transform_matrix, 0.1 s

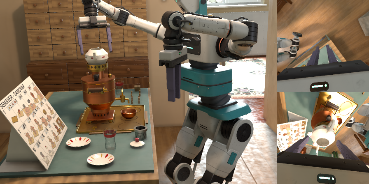R 530 -197 361, 12 41 -91, -96 27 0, 124. L 530 433 286, 0 0 -100, 87 50 1, 31. Base. Camera 1266 1472 675, -48 -83 -28, -86 51 -4
right matrix: -0.247 -0.962 0.118 0.530 -0.872 0.274 0.406 -0.197 -0.423 -0.002 -0.906 0.361; gripper: 0.124
left matrix: -0.498 0.867 0.004 0.530 0.867 0.498 0.003 0.433 0.000 0.005 -1.000 0.286; gripper: 0.031
base: 0.000 0.000 0.000

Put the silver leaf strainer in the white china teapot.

right matrix: -0.260 -0.958 0.119 0.533 -0.875 0.286 0.391 -0.190 -0.408 -0.003 -0.913 0.387
